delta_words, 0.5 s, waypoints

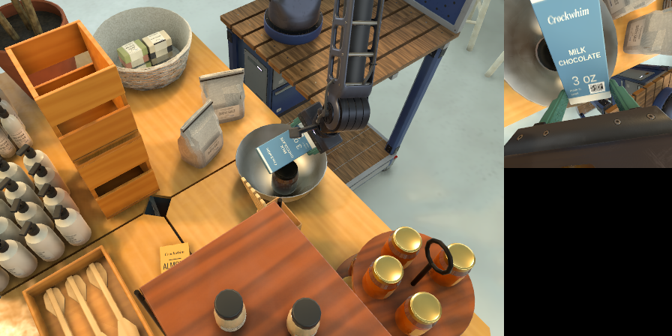R 136 856 685, -28 88 39, -52 -48 71, 74. Camera 1758, 0 82 57, 100 0 0

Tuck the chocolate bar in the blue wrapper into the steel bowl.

R left 35 down 9 away 38 tipaway 5 tipleft 4 close 10
